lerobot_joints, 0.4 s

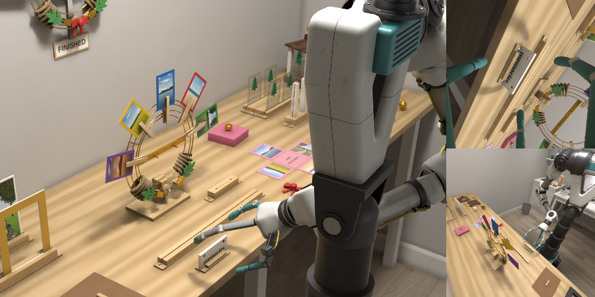R joints -26 32 -52 118 -53 -59 83, 322 -109 62, 76 -1 -65, 65 -6 76, 131, tips 0 -72 199, 63 36 200, -62 36 200. Torso joints 496. Base. Camera -356 941 938, 49 -75 -46, -83 -56 2
{"j1.pos": -26.1, "j2.pos": 31.9, "j3.pos": -52.2, "j4.pos": 117.6, "j5.pos": -53.5, "j6.pos": -59.3, "j7.pos": 82.8, "grip.pos": 75, "thumb_x.pos": 0.0, "thumb_y.pos": -72.1, "thumb_z.pos": 199.4, "index_x.pos": 62.5, "index_y.pos": 35.8, "index_z.pos": 199.6, "middle_x.pos": -62.5, "middle_y.pos": 35.8, "middle_z.pos": 199.9, "t1.pos": 496.0, "forward.pos": 0.0, "left.pos": 0.0, "turn_left.pos": 0.0}

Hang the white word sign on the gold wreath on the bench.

{"j1.pos": -25.5, "j2.pos": 30.0, "j3.pos": -53.0, "j4.pos": 116.4, "j5.pos": -54.3, "j6.pos": -61.3, "j7.pos": 80.7, "grip.pos": 75, "thumb_x.pos": 0.0, "thumb_y.pos": -72.4, "thumb_z.pos": 199.4, "index_x.pos": 62.8, "index_y.pos": 35.8, "index_z.pos": 199.6, "middle_x.pos": -62.8, "middle_y.pos": 35.9, "middle_z.pos": 199.8, "t1.pos": 496.0, "forward.pos": 0.0, "left.pos": 0.0, "turn_left.pos": 0.0}
